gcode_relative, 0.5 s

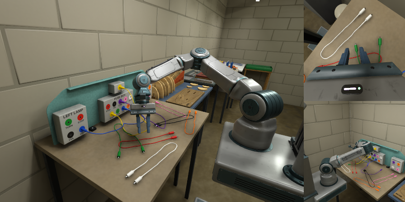R 482 177 97, -31 39 -87, 79 62 -1, 30. Base. Camera 173 723 492, 42 -83 -37, -88 -46 4

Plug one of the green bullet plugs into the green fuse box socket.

G91 G1 X-0.2 Y8.6 Z-19.5 A0.0 B0.0 C2.2 S29.6
